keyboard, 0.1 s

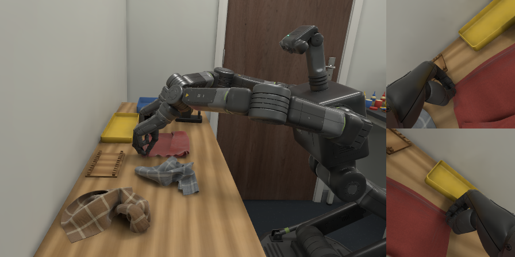R -155 417 1180, -3 100 -1, -100 -3 -5, 0, tips 14 43 122, 19 54 125, 2 49 122, -10 43 56, -22 42 51. L -139 416 975, -2 100 0, 100 2 5, 0, tips 15 -41 122, 17 -55 125, 5 -50 122, -10 -43 56, -22 -42 51. Base. Camera 1231, 2 32 95, 100 -6 0

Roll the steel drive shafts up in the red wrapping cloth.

L> a1
